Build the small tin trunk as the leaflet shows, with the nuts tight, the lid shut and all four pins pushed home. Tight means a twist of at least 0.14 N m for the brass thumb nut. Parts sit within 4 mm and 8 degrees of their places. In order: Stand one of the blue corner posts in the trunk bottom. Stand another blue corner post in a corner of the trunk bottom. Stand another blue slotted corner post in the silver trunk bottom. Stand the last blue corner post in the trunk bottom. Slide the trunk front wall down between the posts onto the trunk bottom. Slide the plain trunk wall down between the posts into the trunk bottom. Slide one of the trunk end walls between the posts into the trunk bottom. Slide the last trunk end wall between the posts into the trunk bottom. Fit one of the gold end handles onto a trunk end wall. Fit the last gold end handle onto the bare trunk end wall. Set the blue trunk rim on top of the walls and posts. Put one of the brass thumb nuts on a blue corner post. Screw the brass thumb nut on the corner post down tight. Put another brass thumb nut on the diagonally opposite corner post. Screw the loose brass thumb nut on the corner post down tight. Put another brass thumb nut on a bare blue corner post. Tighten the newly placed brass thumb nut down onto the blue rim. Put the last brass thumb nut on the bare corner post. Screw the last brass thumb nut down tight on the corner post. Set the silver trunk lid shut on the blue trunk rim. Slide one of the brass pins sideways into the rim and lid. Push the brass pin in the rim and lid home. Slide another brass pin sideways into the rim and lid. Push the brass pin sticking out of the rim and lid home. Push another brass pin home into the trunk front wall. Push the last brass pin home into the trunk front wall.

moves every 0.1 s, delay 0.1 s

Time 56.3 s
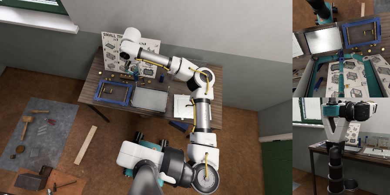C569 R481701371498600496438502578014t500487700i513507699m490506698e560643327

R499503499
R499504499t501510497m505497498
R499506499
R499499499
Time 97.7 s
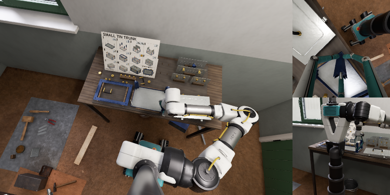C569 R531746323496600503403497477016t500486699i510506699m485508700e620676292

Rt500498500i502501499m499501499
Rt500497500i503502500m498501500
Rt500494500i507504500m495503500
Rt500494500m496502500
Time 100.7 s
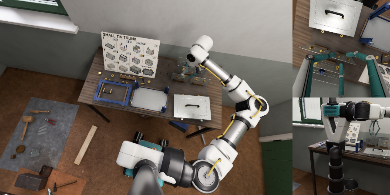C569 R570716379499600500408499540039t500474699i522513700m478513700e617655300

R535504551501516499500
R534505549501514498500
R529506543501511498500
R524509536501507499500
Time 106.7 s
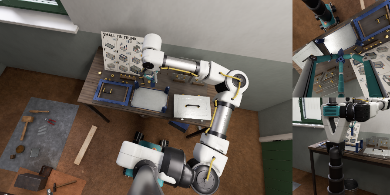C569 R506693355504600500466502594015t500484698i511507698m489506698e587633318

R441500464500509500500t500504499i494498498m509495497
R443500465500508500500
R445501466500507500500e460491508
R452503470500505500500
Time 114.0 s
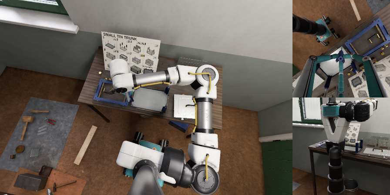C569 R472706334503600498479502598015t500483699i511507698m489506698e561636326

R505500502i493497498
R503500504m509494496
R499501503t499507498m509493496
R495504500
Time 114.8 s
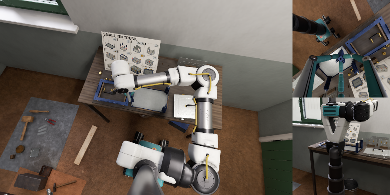C569 R473710335503600498479502598015t500484699i511506699m489506698e562638326

R499537499501500500500
R499534499
R499528499t499507498i493496497m510493496
R499520499t499507498i492496497
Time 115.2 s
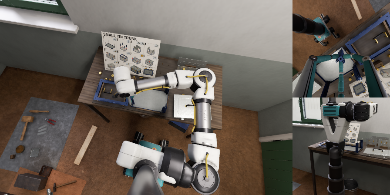C569 R473722335503600499479502598015t500484699i511507699m489506698e562645327

R499512499t499507498
Rt499507498
hold
Rt499508498
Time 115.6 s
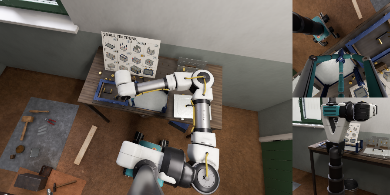C569 R473728335503600499479502598015t500484699i511506698m489506698e562648327

Rt499508498i491495497
Rt499508497
R499500499t499508497
R499501499
R499504499499500500500
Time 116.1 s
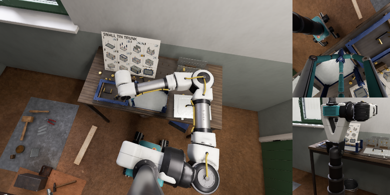C569 R473728335503600499479502598014t500484698i511506699m489506698e562648327

R499506499
R499507499
R498506499
hold
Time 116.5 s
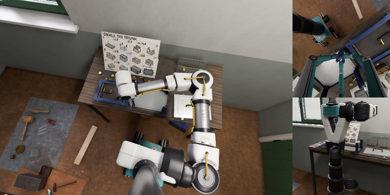C569 R473730335503600498479502598014t500484698i511506699m489506698e562649327

R498501499t499504499i495498498m506494497
hold
Rm508494497
hold
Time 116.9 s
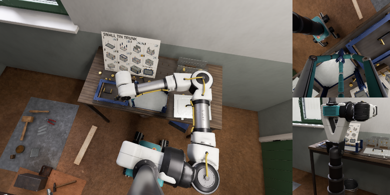C569 R473731335503600498479502598015t500484698i511507698m488506698e562650327

hold
Ri495497498m510494496
Rt499505499
Rm510493496
Rt499506498i494496498
Rt499506498
Rt499505499i495497499m508495497
Rt500501500i498499500m503498499
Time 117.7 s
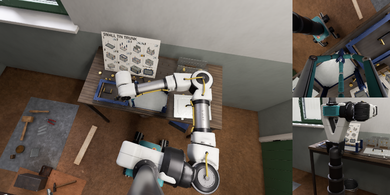C569 R473731335503600498479502598015t500484699i511507699m489506698e562650327

Rt500499500i501500500m499500500
Rt500499500i501501500m499501500
Rt500498500i502501500m498501500
hold
Rt500499500
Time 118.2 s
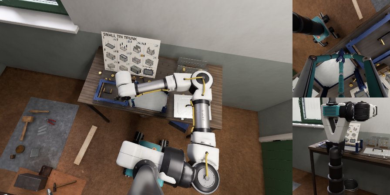C569 R473731335503600498479502598020t500482699i513508699m486507699e562650327

Rt500501500
Rt500501500i502501500m498501500
hold
Rt500499500i502501500
Ri502501500m499501500
R499498500m499501501
R499489499t500499501
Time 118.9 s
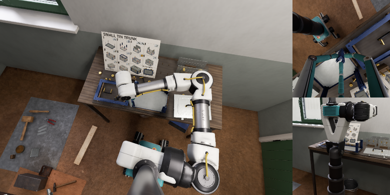C569 R473731335503600498479502598024t500481699i516509699m484509699e562650327

R499479499
R499471499i501500500
R499471499
R499479500
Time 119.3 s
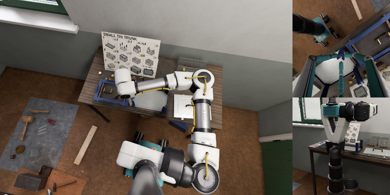C569 R473724335503600498479502598026t500480700i517510699m483509700e562647327

hold
hold
R499499499
hold
B501499500
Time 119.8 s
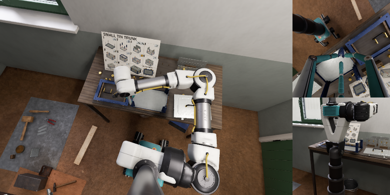C569 R473720335503600498479502598026t500480700i517510699m483509700e562644327

B509495500
B522488500
B534482500
R505500502500500501500 B539479500
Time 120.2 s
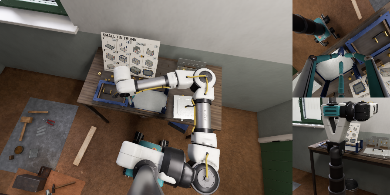C569 R474720335503600498479502598026t500480700i517510699m483509700e565644328

B536480500
B525486500
hold
hold
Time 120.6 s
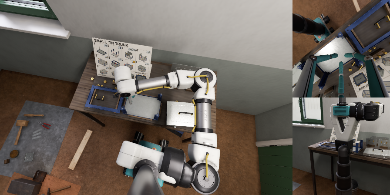C569 R473720334502600498479502598026t500480700i517510699m483509700e561645326

hold
hold
hold
hold
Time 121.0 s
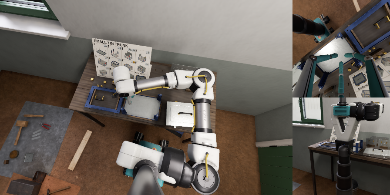C569 R472720335503600498479502598026t500480700i517510699m483509700e562645327

hold
hold
hold
hold
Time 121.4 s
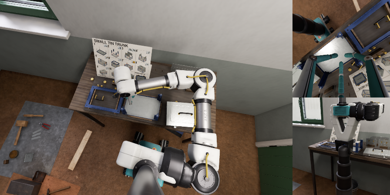C569 R473720335502600498479502598026t500480700i517510699m483509700e563645327

hold
R508499504
R518499509500501500500
R531500516500502500500
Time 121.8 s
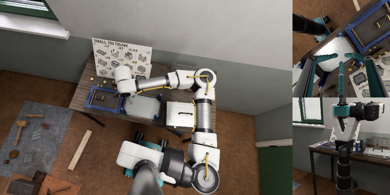C569 R475720336502600498479502598026t500480700i517510699m483509700e564645327

R539500520500503500500
R547500524500504500500
R552499526501506500500
R555500528501507500500
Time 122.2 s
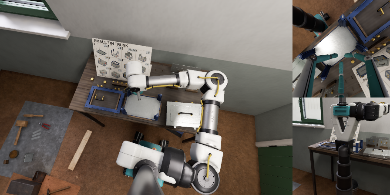C569 R489720343502600498483502598026t500480700i517510699m483509700e575645324

R556500528501507500500
R556500529500507500500
R555499529500508500500
R555499529501508500500e534498482
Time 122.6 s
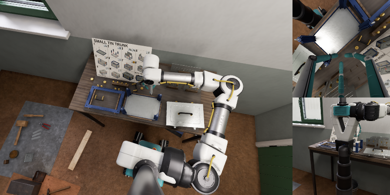C569 R508721353501600499491501600026t500480700i517510699m483509700e590646319

R555499529501508500500
R556499529501508500500
R556499529501509500500
R556500529501509499500
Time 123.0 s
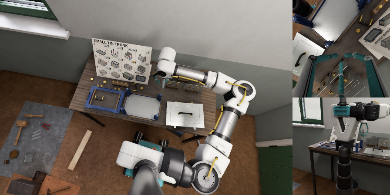C569 R528721364500600499501501600026t500480700i517510699m483509700e602646313

R555500530501508499500
R555500529500507500500
R555499529500507500500
R555499528501506500500e511501492
